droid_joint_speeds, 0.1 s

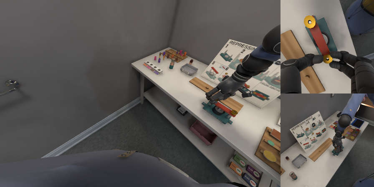R joints -41 129 40 132 -65 15 46, 565 -332 76, 0 0 -100, -44 90 0, 16, tips 0 -22 158, 15 17 160, -15 17 160. Torso joints 533. Base. Camera 129 14 544, 61 17 -77, 27 -96 -1

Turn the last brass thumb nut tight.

[-0.06, -0.07, 0.11, 0.02, -0.08, -0.05, 1.77, 0.99, 0.000, 0.000, 0.000, 0.000, 0.000, 0.000, 0.000, 0.000, 0.000, 0.002, 0.000, 0.000, 0.00]
